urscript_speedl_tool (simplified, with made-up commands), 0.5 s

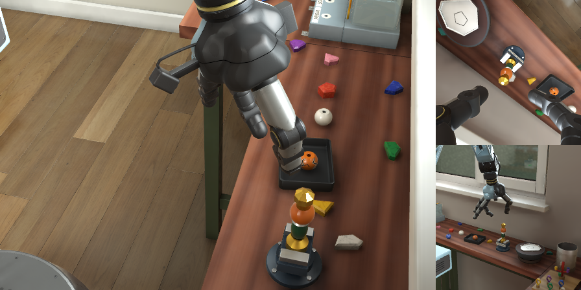R 65 450 500, 31 95 -7, -37 19 91, 59, tips 0 -42 176, 30 125 157, 0 40 178, -30 124 157. Camera 688, 0 68 74, 100 0 0

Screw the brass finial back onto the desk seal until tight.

speedl(in_tool([0.005, 0.003, -0.007, 0.02, -0.04, 0.00]), a=5)
rq_move(155)
set_thumb([0.000, 0.000, 0.000])
set_index([0.000, 0.000, 0.000])
set_middle([0.000, 0.000, 0.000])
set_ring([0.000, 0.000, 0.000])
